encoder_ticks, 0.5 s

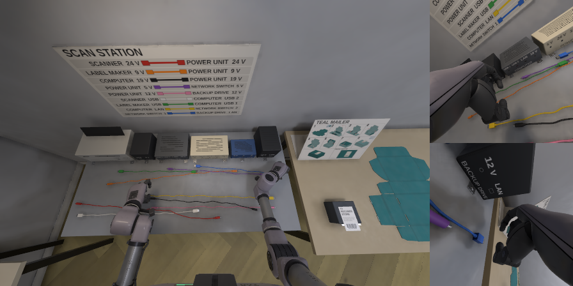R joints -3 2 64 -72 -49 55, 413 -414 60, -12 -67 -73, 93 -33 15, 14, tips 16 26 108, 23 67 110, 5 43 75, -11 40 66, -27 37 59. L joints -38 12 125 -8 -46 26, 293 333 168, 10 2 -99, -97 -20 -10, 13, tips 16 -27 109, 23 -66 109, 5 -44 75, -11 -40 66, -27 -37 59. Torso joints 604. Base. Head 0 66. Camera 219 0 934, 41 0 -91, 0 -100 0
2009,2072,2777,1223,1492,2672,14,16,26,108,23,67,110,5,43,75,-11,40,66,-27,37,59,1611,2189,3467,1958,1529,2348,13,16,-27,109,23,-66,109,5,-44,75,-11,-40,66,-27,-37,59,604,0,0,2048,2047,2799

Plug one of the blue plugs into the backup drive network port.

2017,2082,2715,1176,1540,2728,14,16,26,108,23,66,110,5,43,75,-11,40,66,-27,37,59,1611,2190,3467,1958,1529,2348,13,16,-27,109,23,-67,109,5,-43,74,-11,-39,66,-27,-37,59,604,0,0,2048,2047,2799
